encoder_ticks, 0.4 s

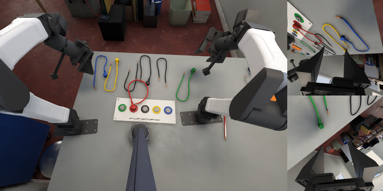R joints -21 -25 128 44 70 13, 321 -325 135, 61 14 -78, 32 85 41, 75. L joints 4 -7 113 66 57 -52, 303 219 119, 8 -55 -83, 86 46 -22, 62. Camera -99 -5 624, 43 -4 -90, -8 -100 0
1812,1764,3499,2545,2839,2198,75,2096,1974,3330,2795,2701,1459,62

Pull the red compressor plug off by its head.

1812,1764,3499,2545,2839,2198,75,2370,1976,3335,2837,2675,1212,40
